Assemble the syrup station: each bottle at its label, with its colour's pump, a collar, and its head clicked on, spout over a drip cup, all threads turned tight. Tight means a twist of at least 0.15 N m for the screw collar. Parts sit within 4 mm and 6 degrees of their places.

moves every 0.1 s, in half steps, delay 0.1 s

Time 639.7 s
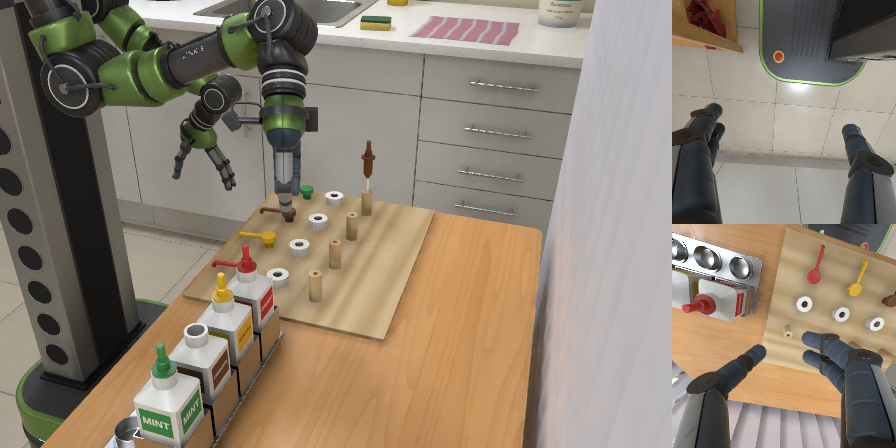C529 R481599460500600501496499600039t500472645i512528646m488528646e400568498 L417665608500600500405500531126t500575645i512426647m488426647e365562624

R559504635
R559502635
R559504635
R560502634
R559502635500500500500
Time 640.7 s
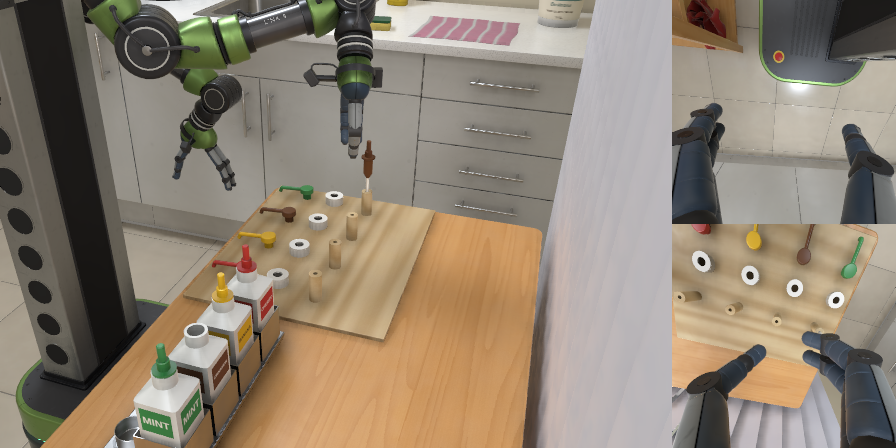C529 R507601517499600500497500600039t500472645i512528646m488528646e422558515 L417665608500600500405500531126t500575645i512426647m488426647e365562624

R541504596499500498500
R529504569
R514504540
hold
hold
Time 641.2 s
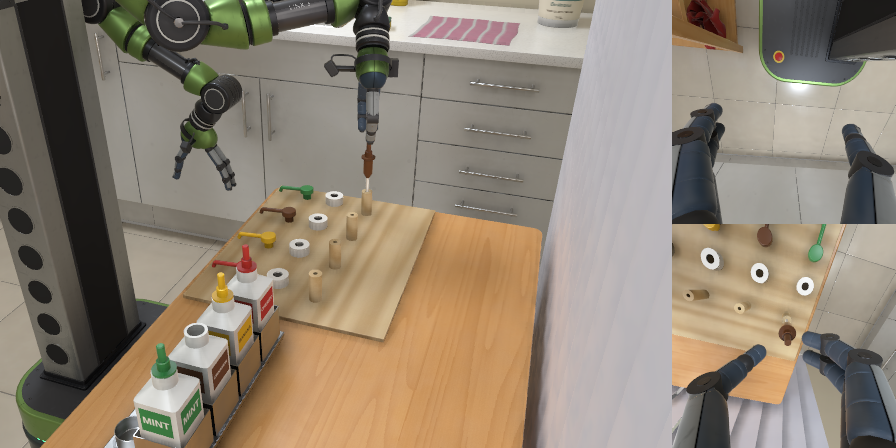C529 R514602533499600499497501600039t500472645i512528646m488528646e431549524 L417665608500600500405500531126t500575645i512426647m488426647e365562624

hold
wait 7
R499498496
hold
hold
hold
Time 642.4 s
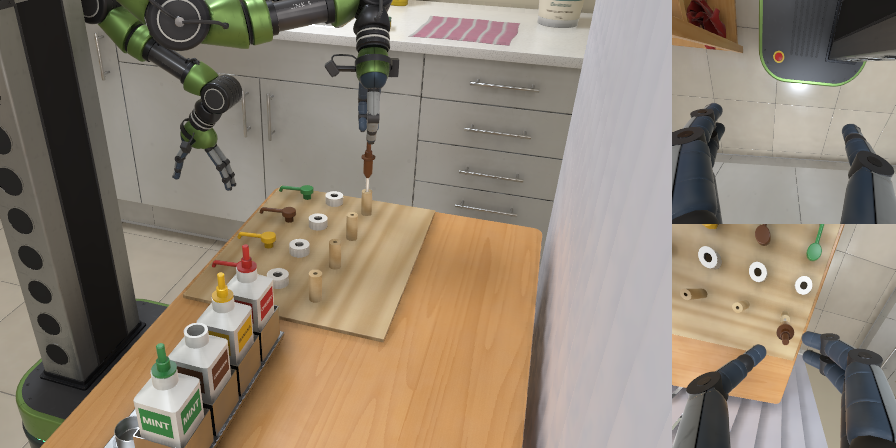C529 R514602533500600500497500600039t500472645i512528646m488528646e432549525 L417665608500600500405500531126t500575645i512426647m488426647e365562624

hold
R498506499
R498514499
R495528497
R495540497502498499500
R496548499
